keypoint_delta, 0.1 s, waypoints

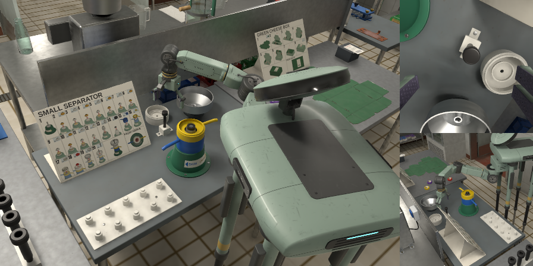R -67 969 1324, 1 100 -1, -88 1 48, 120. Base. Camera 1130, 5 65 76, 100 -8 0

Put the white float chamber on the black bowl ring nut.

R455561564490502490506499515 B500500500
